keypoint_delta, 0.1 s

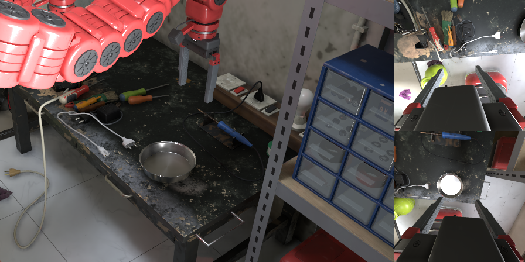R 52 581 982, 0 100 0, 67 0 -74, 80. L -296 639 1194, -1 100 2, 68 2 -74, 80. Camera 858, 6 58 81, 100 -10 0

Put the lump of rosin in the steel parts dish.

R500500500 L532512513501506532494489523
